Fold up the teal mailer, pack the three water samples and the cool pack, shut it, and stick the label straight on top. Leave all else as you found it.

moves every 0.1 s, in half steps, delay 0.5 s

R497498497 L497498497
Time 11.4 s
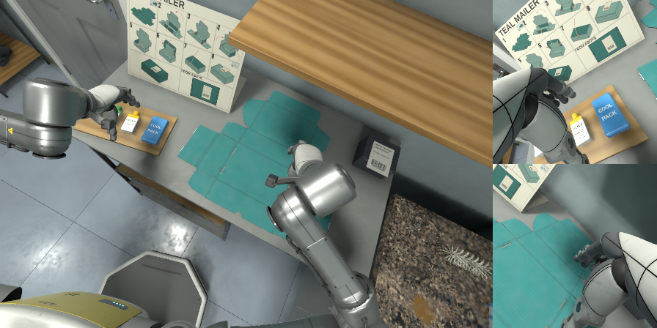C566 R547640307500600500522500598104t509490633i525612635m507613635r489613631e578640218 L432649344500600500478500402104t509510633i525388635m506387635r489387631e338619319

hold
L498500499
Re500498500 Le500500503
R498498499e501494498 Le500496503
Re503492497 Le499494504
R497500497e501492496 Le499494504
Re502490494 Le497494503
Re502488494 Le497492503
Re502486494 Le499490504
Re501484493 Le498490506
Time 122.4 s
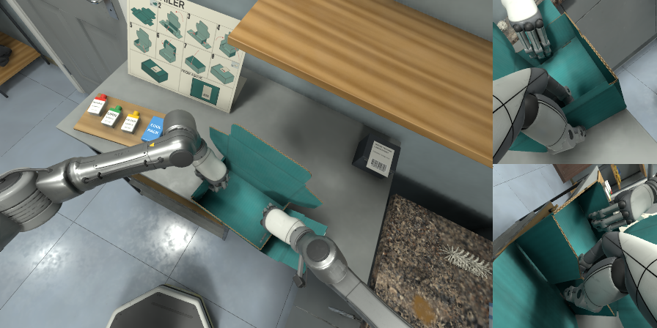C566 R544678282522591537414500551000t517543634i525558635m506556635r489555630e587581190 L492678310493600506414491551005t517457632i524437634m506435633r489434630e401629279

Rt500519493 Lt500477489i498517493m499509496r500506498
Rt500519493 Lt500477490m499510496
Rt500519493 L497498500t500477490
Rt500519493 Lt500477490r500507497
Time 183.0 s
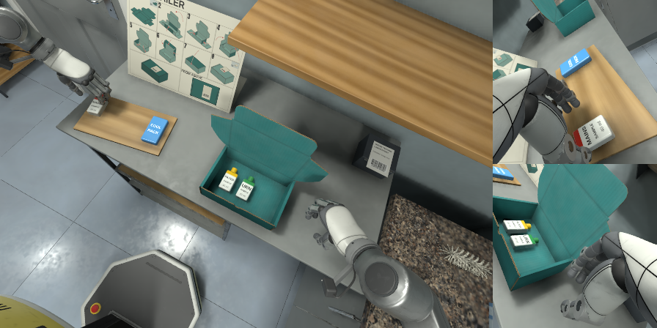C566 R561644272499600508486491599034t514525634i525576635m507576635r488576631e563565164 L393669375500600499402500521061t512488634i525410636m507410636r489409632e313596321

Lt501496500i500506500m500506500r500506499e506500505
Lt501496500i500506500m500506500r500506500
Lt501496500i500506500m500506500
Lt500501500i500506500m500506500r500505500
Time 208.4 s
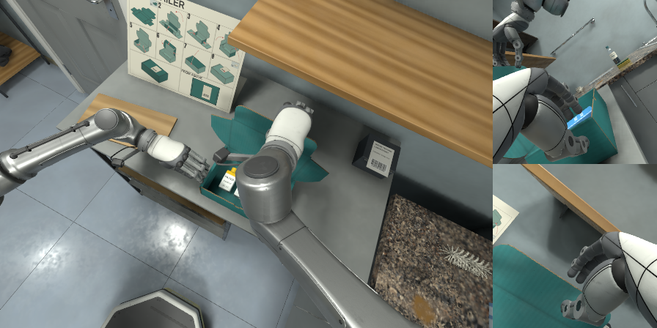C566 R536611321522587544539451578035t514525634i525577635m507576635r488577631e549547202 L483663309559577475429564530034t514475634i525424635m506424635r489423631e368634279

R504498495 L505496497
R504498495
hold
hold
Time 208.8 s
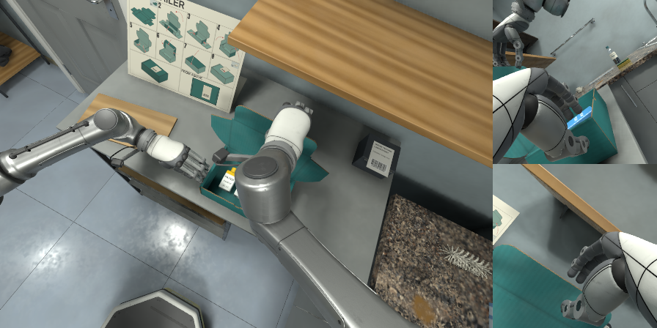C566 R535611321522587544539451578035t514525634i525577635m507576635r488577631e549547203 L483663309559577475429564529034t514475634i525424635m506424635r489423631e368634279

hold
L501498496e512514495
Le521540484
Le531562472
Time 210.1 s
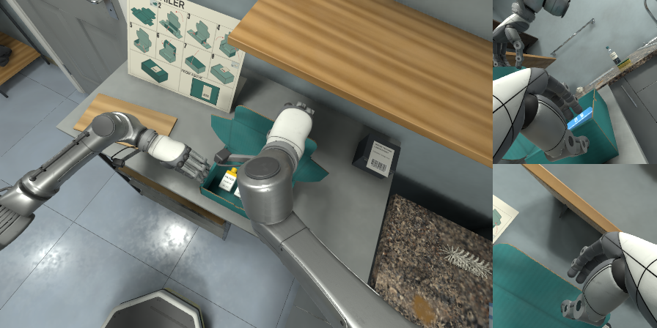C566 R536611321522587544539451578035t514525634i525577635m507576635r488577631e550547202 L483663309559577475429564529034t514475634i525424635m506424635r489423631e378652269

hold
hold
L500496497
Re519534503
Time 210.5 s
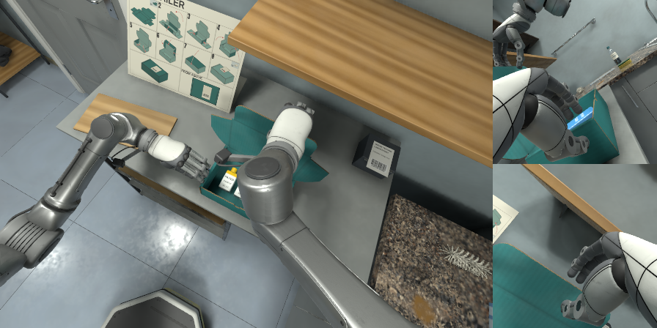C566 R536611321522587544539451578035t514525634i525577635m507576635r488577631e550548202 L483663309560576475429565529034t514475634i525424635m506424635r489423631e390661262

Re538566501
Re541580500
Re534582503
R500500497e530584501
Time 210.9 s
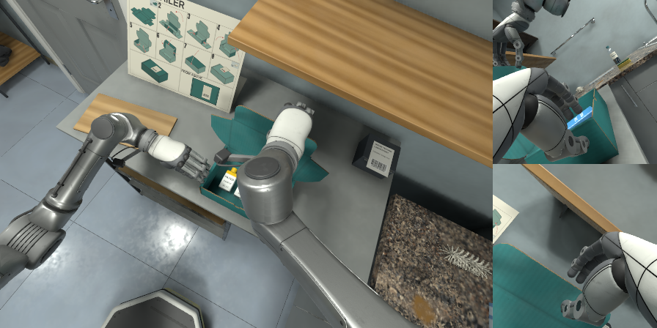C566 R536611321522587544539451578035t514525634i525577635m507576635r488577631e550548202 L483663309559577475429564529034t514475634i525424635m506424635r489423631e391661261

Re523590506
Re516592508
Re508588509
Re502590510
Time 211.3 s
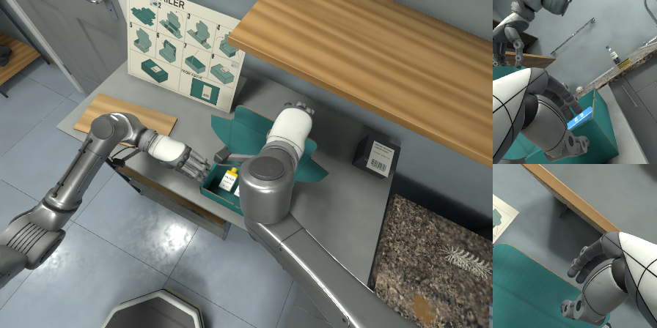C566 R536611321522587544539451578035t514525634i525577635m507576635r488577631e556558202 L484663309559577475429564529034t514475634i525424635m506424635r489423631e391661261

Re497594513
Re491582514
hold
hold
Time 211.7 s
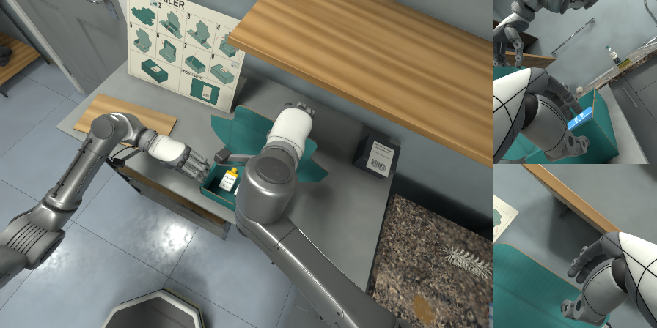C566 R536611321522587544539451578035t514525634i525577635m507576635r488577631e562575202 L483663309559577475429564529034t514475634i525424635m506424635r489423631e391660261

hold
hold
R500510500503500500500i500499500r500499500 L501508496
R503522503504500498500t501504500i500496500m500496500r500496500 L504518493
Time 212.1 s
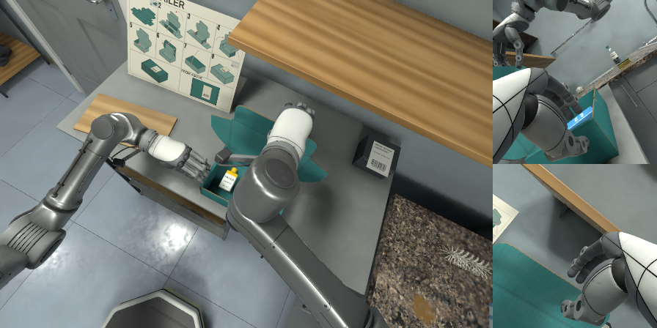C566 R536612321522587544539451578035t514525634i525577635m507576635r488577631e562593203 L484663309559577475429564529034t514475634i525424635m506424635r489423631e391661262

R503518503 L504520495
Ri500496500r500496500 L503516497
Rt500503500i500496500m500496500r500496500 L501512496
Ri500496500r500496500 L498510496
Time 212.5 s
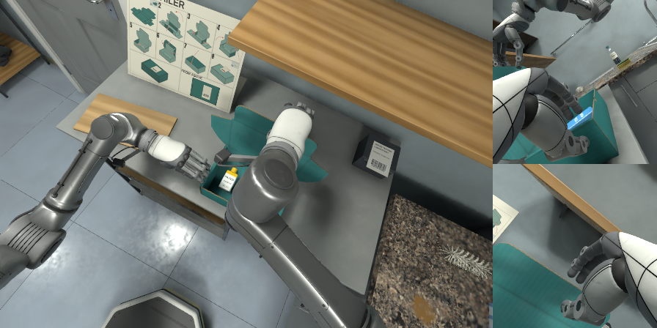C566 R536612321522587544539450578035t514525634i525577635m507576635r488577631e562594203 L484663309559577475429564530034t514475634i525424635m506424635r489423631e391661262

Rt500502500i500496500m500496500r500496500
Rt500503500i500496500m500496500r500496500
Ri500496500m500496500r500496500 Li500502500
Rt500503500i500496500m500496500r500496500 Li500503500
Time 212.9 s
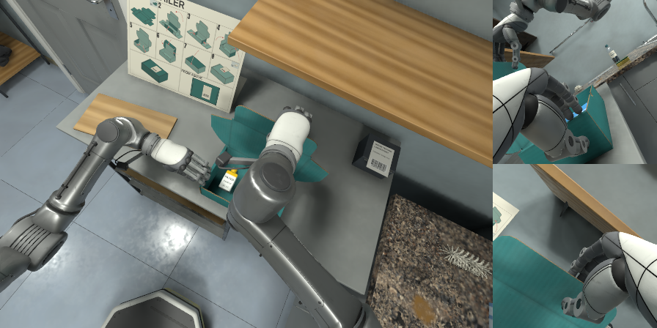C566 R537615322523586546539449577027t515529634i525572635m507572635r488573631e562597203 L484668308559577475429564529035t514475634i525424635m506424635r489423631e391662260

Rt500503500i500496500m500496500r500496500 Lm500503501
Rt500503500i500496500m500496500r500496500 Li500504500m500504501
Rt500503500i500495500m500496500r500496500
Rt500503500i500495500m500496500r500495500
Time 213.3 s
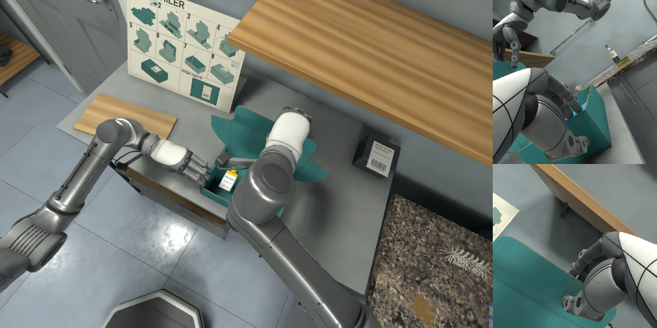C566 R536615322523586546539449577019t516532634i525567635m507567635r488568631e562597203 L484668308560576475430565529037t514475634i525422635m506422635r489423631e391663260

Rt500503500i500495500m500496500r500495500 Li499504499m501504499
Rt500503500i500495500m500496500r500495500
Rt500499500i500499500m500501500r500499500 Li500504499m500504499
R500498497503500500500t501512496i498493497m499498499r500498499 Li500504500
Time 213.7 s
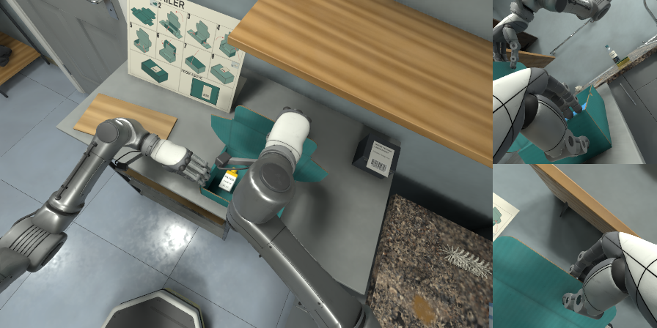C566 R536615322523586546539449577010t516535634i525562635m507562635r488563631e562597203 L484668308560576475430565529036t514475634i525422636m506422636r489423631e391663260

R496502489514500493500t503526490i497487494m499495497r500496498 Lm500504500
R493504481526500488500t504534484i496483491m499491495r500495498
R491506477531500484500t504532485m500493496
R489508478534500484500t503532485i495484492m500492496 Li500505499
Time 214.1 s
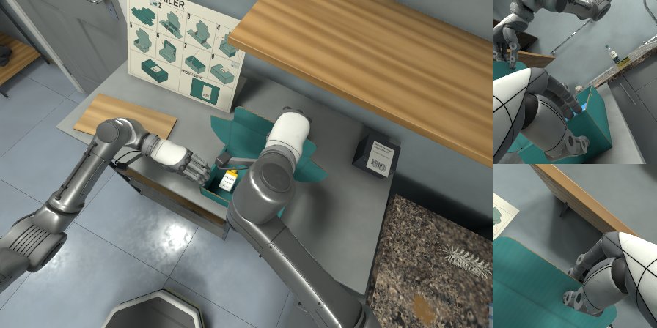C566 R536615322523586546539449577004t516537634i526557636m507557635r488558632e562597203 L484668308560576475430565529035t514475634i525423635m507423635r489423631e391663260

R488510477534500484500t503531486r501495498 Lm500504499
R488514477534500481500t503531486r501494498
R488518477534500481500t504532485e498548483 Li499504499
R489524478532498483500t504532485
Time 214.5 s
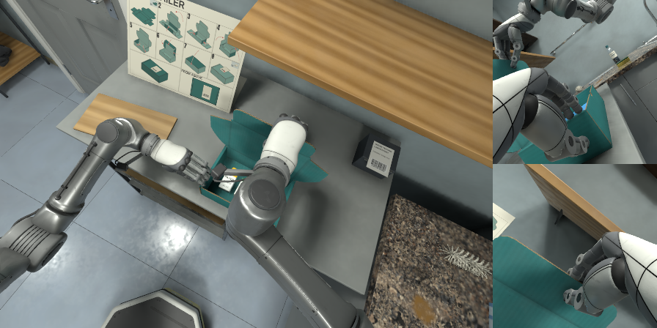C566 R536615319528578556535438570000t517540633i527555634m506556634r488558631e563601201 L484668308560576475430565529035t514475634i525423636m507423636r489423631e391663260

R490528481532498483500t504531485i492484492r500494497 L500508497
R493534484534500481500t504531485
R496538489534500481500t504530486i494482491r500493497
R498542496534500484500t503527487m499490495e480538502 Lm500504499
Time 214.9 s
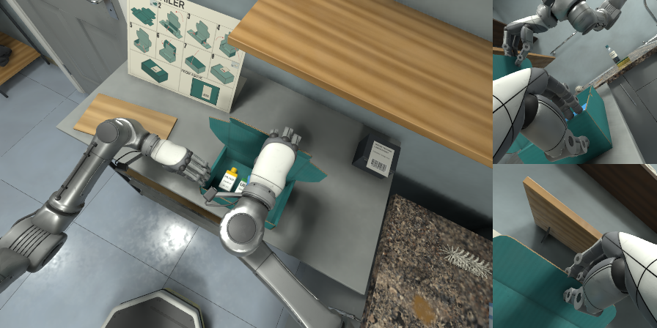C566 R533616315537558572527419552000t517540633i529554634m507556634r489557632e564613197 L484668308560576475430565529035t514475634i525424636m507424635r489423631e391663260

R503544503533500486500t503527487
R505546507533500486500t502526487
R507544511530500486500t502527487 Lm499504499
R508538515526498488500t502527487
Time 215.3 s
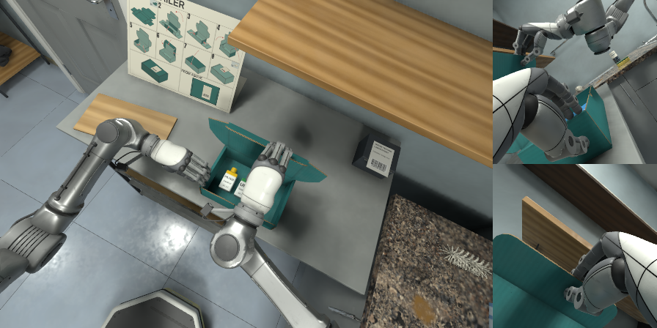C566 R531620311542534584515406530000t517543632i521556635m507557634r489558632e563623194 L484668308560576475430565529035t514475634i524424635m507424635r489423631e391662260

R507526511516498493500t502528487 Li500504499
Rt502528487i499482492
Rt502529486
Rt502529486i499483492m500492496r500496498 Lm500504500
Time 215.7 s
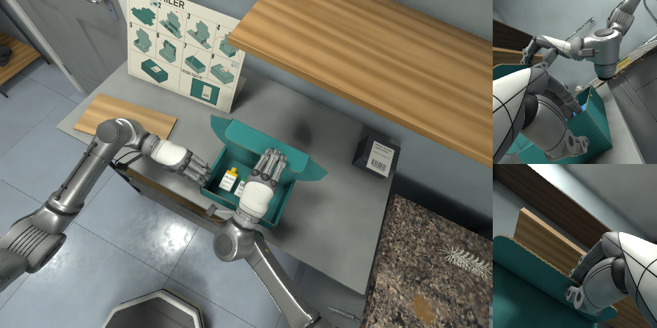C566 R531627312545507589503400506000t517543633i522556635m506556634r489557631e558630195 L484668308560576475430565529035t514475634i524424635m507423635r489423631e391662260

Rt501522491i499486494m500494498r500497499 Li500504500
R500504497t500508497i500496498m500498499r500499500 Lm501505500
R496502492t500499500i500501500m499500500r500501500
R491494477m499501500
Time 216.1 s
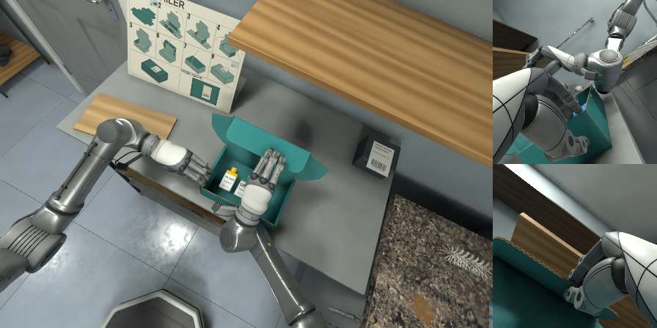C566 R532630313544495590498400496000t517542633i522555635m506556633r489555631e554634198 L484668308560576475430565530035t514475634i525424635m506424635r489423631e391662260

R487484463497502500500i500501500r500501500
R493480455490504502500t500499500m500501500r500501500e526492475 Li500505499
R507478454482506506500t500497499i499502499m500503499r500503500e535486467 L498502499
R526478454473510511500t499493500i500509500m500508500r500509500e541482456 L489482501
R538480454463512513500t498490501i501515500m500512501r500509499e544476453 L479460506499498502500
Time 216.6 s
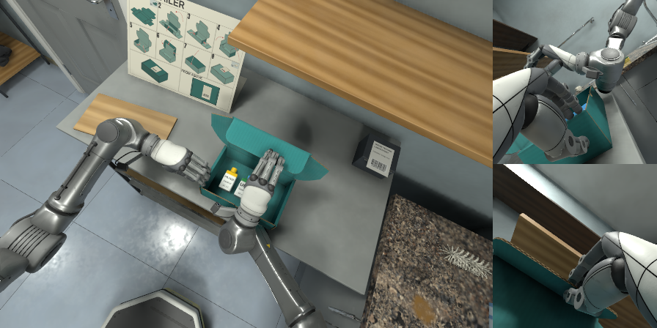C566 R532630312544496590498400496001t517540633i522557635m506557634r489556631e554634197 L484668308560576475430565529035t514475634i525424636m507424636r489423631e391662260

R543480455459512515500t498489501i502518499m500513501r500509500e543470455 L477444512496490502500i499500500m500501499
R544482456457514514500t498491501i502511500m500510501r500510500e538466461 L480442517491482505500i500496501m500497500
R544482459459514515500t499495500i502504500r500510500e531462469 L488450521484476507500m500496500
R546484463459512515500i501499501r500506500e527458473 L492458525478468511500
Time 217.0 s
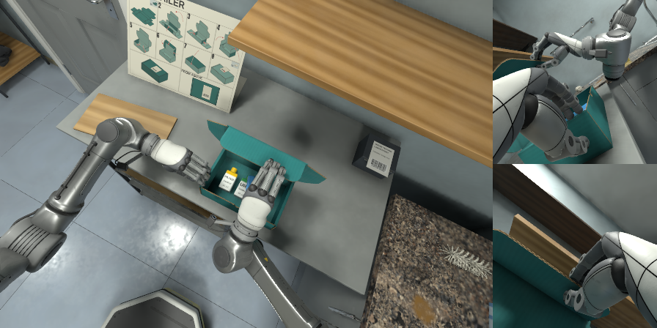C566 R532626303547507588502400507005t517538633i522559635m506560634r489560631e560632191 L484667308560576475430565529034t514475634i525425635m507424636r489423631e391662260

R547486471459508518500e526454475 L497462526475464511500
R546488479462504523500e525450476 L500462526475462511500
R541490488470500527500e522452477 L501464524475462511500
R538494495476496529500 L501464524475462511500
